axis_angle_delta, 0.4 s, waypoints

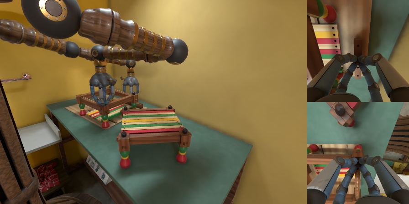R 432 -40 179, 0 0 -100, -58 82 0, 14, tips 0 -15 178, 17 1 178, 0 19 179, -17 0 179. L 812 16 85, 0 0 -100, 82 58 0, 15, tips 0 16 178, 17 0 178, 0 -19 178, -17 0 178. Base. Camera -201 -662 517, 85 39 -37, 43 -90 3

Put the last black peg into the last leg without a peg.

right position: 0.0 0.0 -0.1; rotation: 0.05 0.07 1.00 0.5; gripper: 1.8; thumb: 0.0 -0.2 0.0; index: 0.1 0.0 0.0; middle: 0.0 0.2 0.0; ring: -0.1 0.0 0.0
left position: 0.1 0.0 5.4; gripper: 0.0; thumb: 0.0 -1.9 -1.2; index: -3.0 -0.1 -2.0; middle: 0.0 2.8 -1.9; ring: 2.9 0.0 -2.0
base: 0.0 0.0 0.0
